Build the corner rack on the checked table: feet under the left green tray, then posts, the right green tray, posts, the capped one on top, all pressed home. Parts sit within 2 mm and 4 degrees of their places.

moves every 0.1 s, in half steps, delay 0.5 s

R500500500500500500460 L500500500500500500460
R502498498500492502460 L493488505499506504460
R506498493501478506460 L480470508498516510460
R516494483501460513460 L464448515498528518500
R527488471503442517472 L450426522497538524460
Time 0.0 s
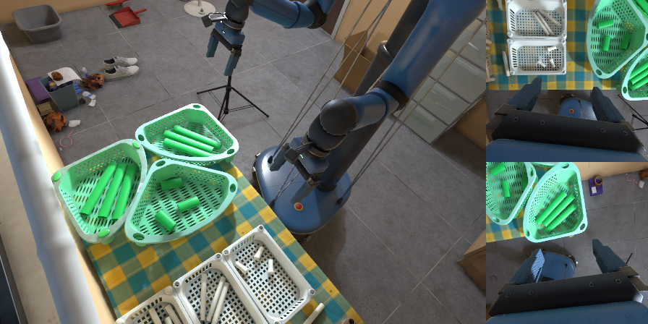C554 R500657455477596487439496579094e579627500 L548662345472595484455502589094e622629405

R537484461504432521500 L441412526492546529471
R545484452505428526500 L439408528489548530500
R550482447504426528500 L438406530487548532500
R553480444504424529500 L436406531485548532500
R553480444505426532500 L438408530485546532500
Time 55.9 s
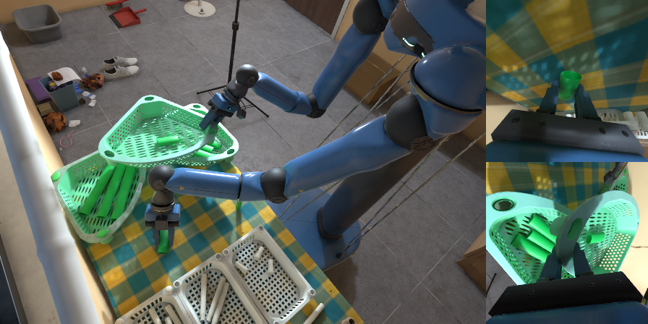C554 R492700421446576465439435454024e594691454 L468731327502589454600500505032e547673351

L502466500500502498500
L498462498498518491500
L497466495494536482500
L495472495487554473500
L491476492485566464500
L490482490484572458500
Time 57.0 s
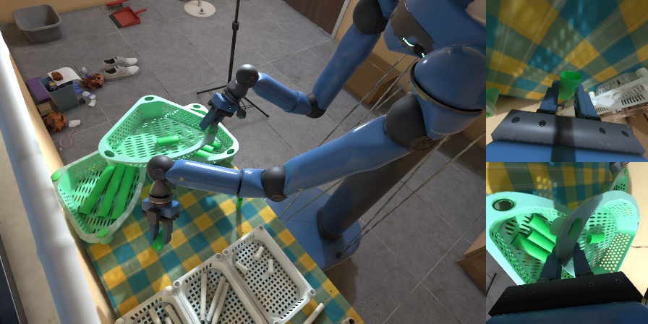C554 R492700421445576465439435454024e594691454 L467721326500584446589475461032e547673353

L490492490481564447500
L492496488479564446500
L492496488477562446500
L494498489477560444500
L494498489478558442500
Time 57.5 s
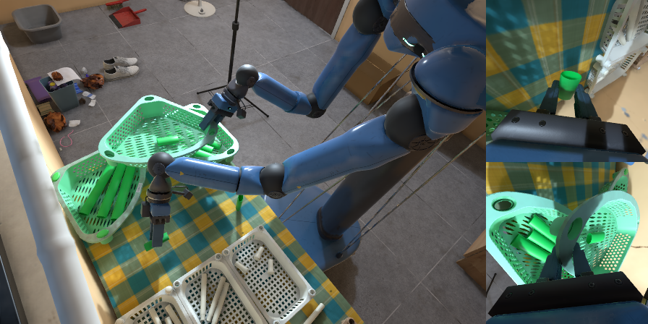C554 R492700421445576465439435454024e594691454 L463718323495574433528437428032e546672354

L492498488476556440500
L494498491474554439500
L494500491472554439500
L496502491473552437500
L496502491472548439500
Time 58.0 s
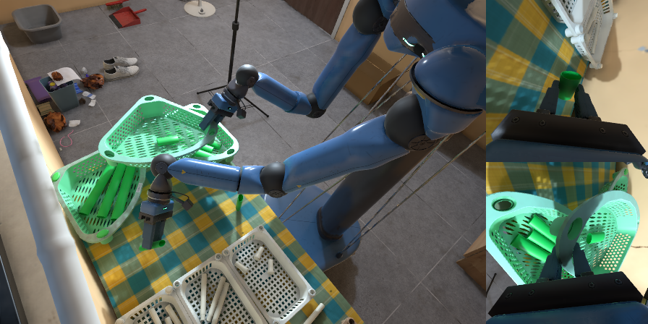C554 R492700421445576465439435454024e594691454 L461717319489563424451430449032e547673356

L497502493473542443500
L499506496477534452500
L498516498487522473500
L500526498496508489500
L502518500498502498500
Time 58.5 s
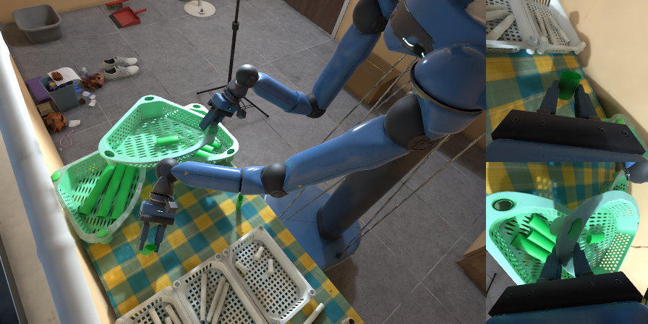C554 R492700421446576465439435454024e594691454 L459718317482552416405469501032e548674356

L500504500
hold
hold
hold
hold
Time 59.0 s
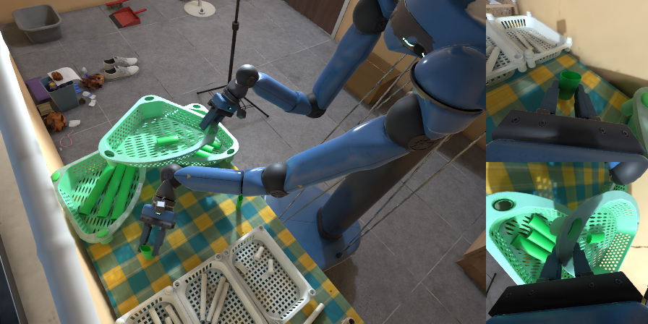C554 R492700421445576465439435454024e594691454 L459722316478546414403500525032e548674356

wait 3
L502506500500502498500
L500512500502502498500
L500512500502502498500
L500510500
L502508500502502500500
hold
L500500500500500500500
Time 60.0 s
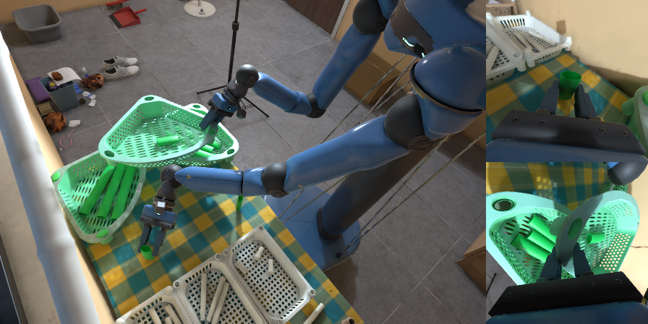C554 R492700421445576465439435454024e594691454 L459723316478546414403500525032e549674356

hold
L500498502
L502498502500500500520
hold
hold
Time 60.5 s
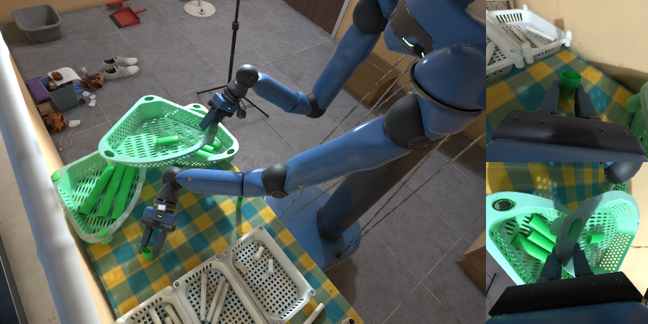C554 R492700421446576465439435454024e594691454 L459725316476547415404500527032e549674356

hold
hold
hold
hold
hold
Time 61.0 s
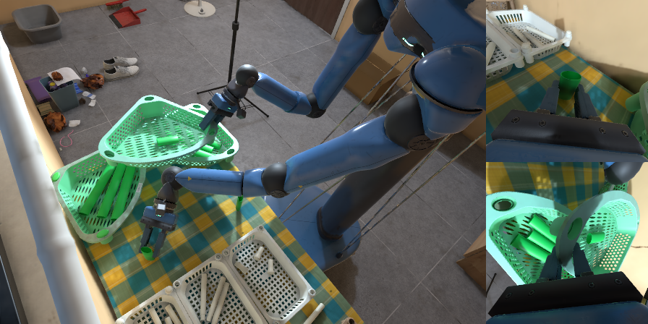C554 R492700421446576465439435454024e594691454 L459725316477547415404500527032e549674356

R499496516500496500500 L502480502500500500497
R496492536498492498500 L501456506
R493488554498490498500 L502430511
R489488561498488500500 L504414517500502500497
R491490553498490500500 L506418538505506497500
R494492540500492500500 L506428560509512494500
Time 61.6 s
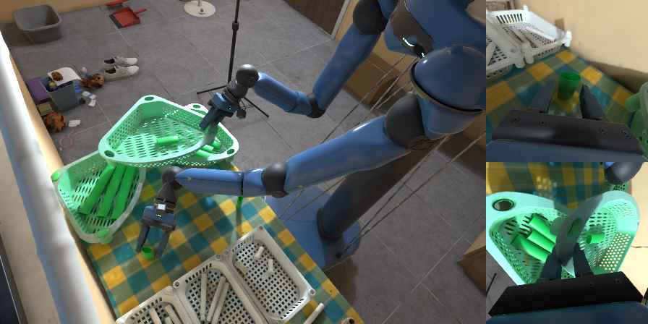C554 R492700421446576465439436453024e594691454 L459725316477547415404500527052e549674356

R498494520 L506438579511514494500
R501498506 L507446590511516494500
L508452596510516492500
R500498500 L507456600510516492500
L505460603512518492500
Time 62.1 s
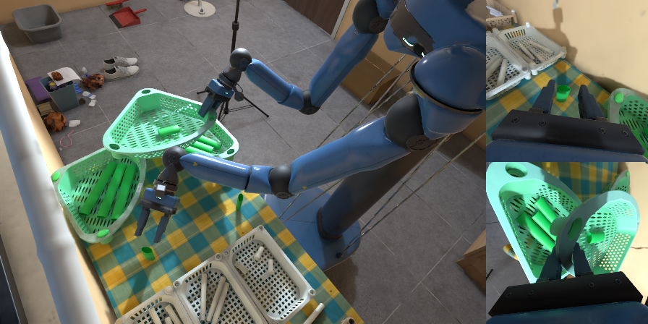C554 R490697435452577458443437448024e589690457 L460705323474550418405501530046e553677357

L505464603512520492500
L506466606512520492500
L506468606512520490500
L504472607512522490500
R500498500498498502500 L502476607512524490500
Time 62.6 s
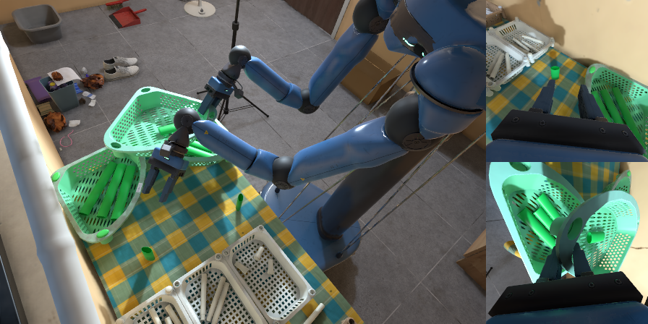C554 R490697437453578458443437447024e588689458 L462691349465561428411503545046e555677365

L501480609512528490500
L501484611512532490500
L499492612515536489500
L495500611515538487500
L489516602513534488500
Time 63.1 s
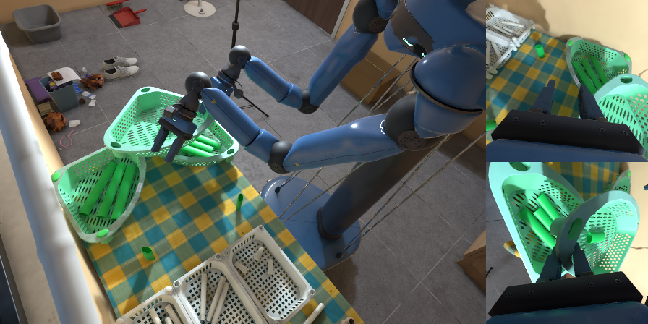C554 R490697437453577458444437447024e588689458 L463682379458571444422504563046e553673375

L485530589510528492500
L488536557505516497500
L493534525
L495520505502500500500
hold
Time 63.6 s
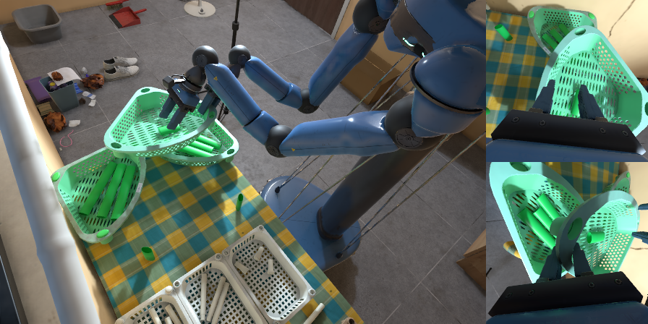C554 R490697437453577457444437447024e588689458 L462680409452582468447502585046e550666385

hold
hold
hold
hold
hold
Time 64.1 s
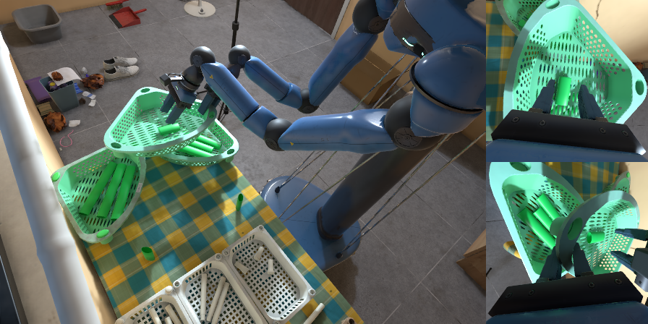C554 R489697437453577457444437447024e588689458 L460688420451584475455500589046e549663389

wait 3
L500514498
L499530496
L495542493
L495546493
L497540495
L496530499
L498522500
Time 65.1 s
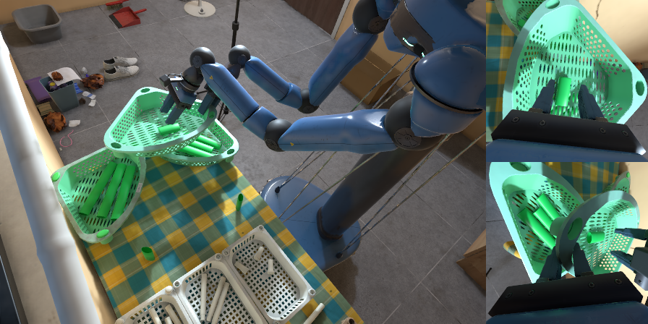C554 R490697437453577457444437447024e588689458 L460689420451584476455500589046e550664388

L498518500
L500510500
hold
L500498500500502500497
hold
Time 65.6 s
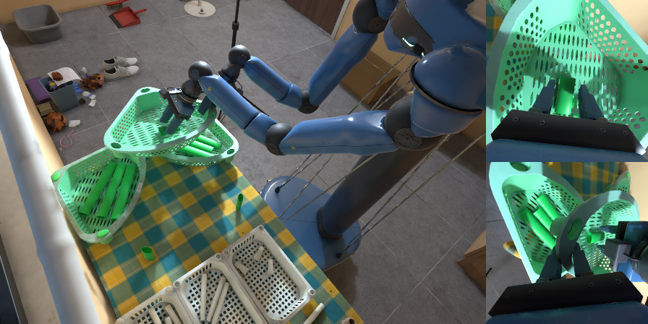C554 R489697437453577457444437447024e588689458 L458700418451584475455500589046e551666387

L502500498500500500500
L502500500
hold
L500498500500500500497
hold
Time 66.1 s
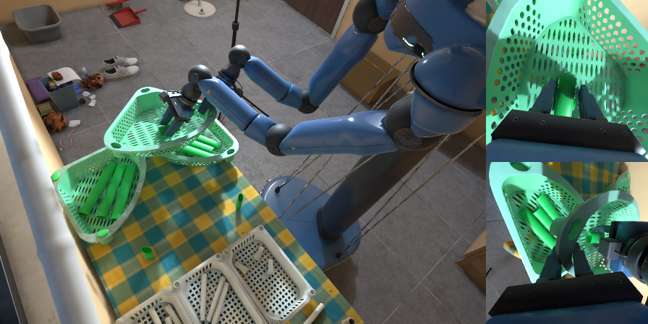C554 R489697437453577457444437447024e588689458 L458703418451584476456500590046e551666386

L500498500500500500497
hold
L502500500500500500497
hold
L500500498500500500497
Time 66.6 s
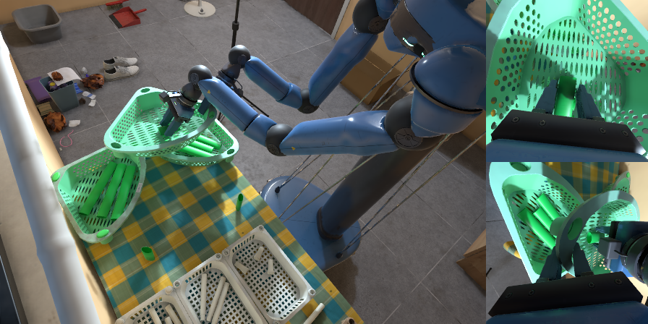C554 R489697437453577457444437447024e588689458 L458703418451584476456500590040e551666386

hold
L500498500500500500497
hold
hold
hold
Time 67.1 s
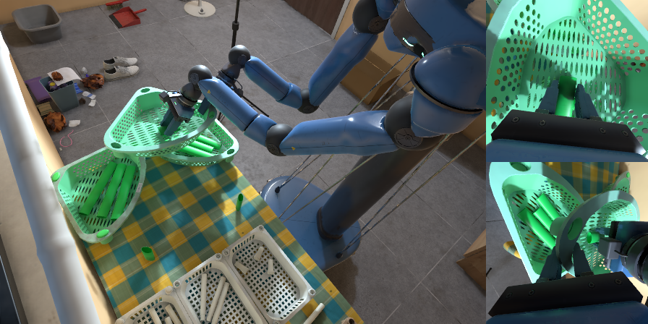C554 R489697437453577457444437447024e588689458 L458703418451584476456500590034e551666386

hold
L500482500
L500460500
L502434500504498501500
L503414497509494504500
L509406479523486507500
L515410460537476510500
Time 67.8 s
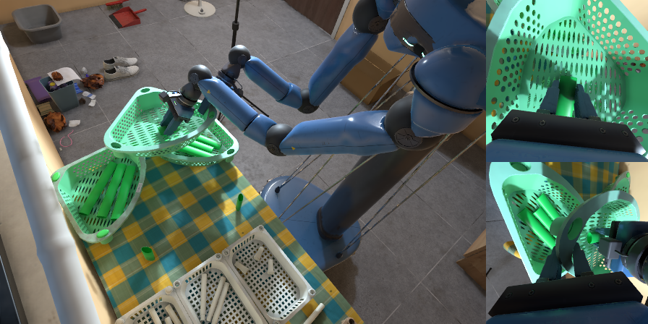C554 R489697437453577457444437447024e588689458 L458702418451584476456500590031e551666386

L522428437545470510500
L527448422553466509500
L529472410560462507500
L528496406563460501500
L525522409568458496500
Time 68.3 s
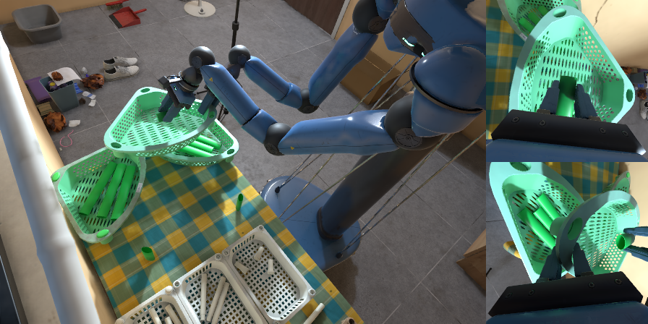C554 R489697437453577457444436447024e588689458 L459681415449585483449487585031e549665386

L520544416573458493500
L512568433574458487500
L504584452575460483500
L496594472570464480500
L490598488564470477500
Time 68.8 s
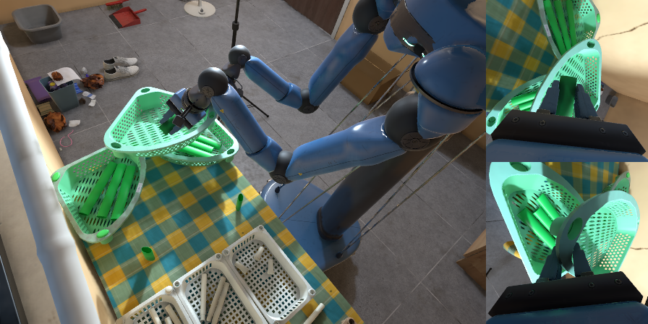C554 R490697437453577457444436447024e588689458 L466672393445583511428446544031e554676368

L486602499559474474500
L485602505555476473500
L486596509553478470500
L488588510549482472500
L492566507531488480500
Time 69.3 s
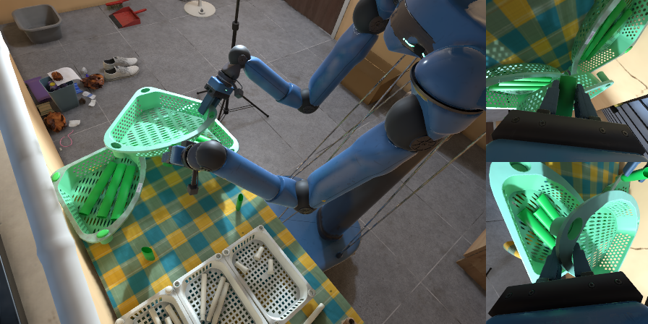C554 R490697437453577457444437447024e588689458 L468694379446571546416452475031e570686351

L499546504512496490500
L502524502
L502506502500500500500
hold
L500500500
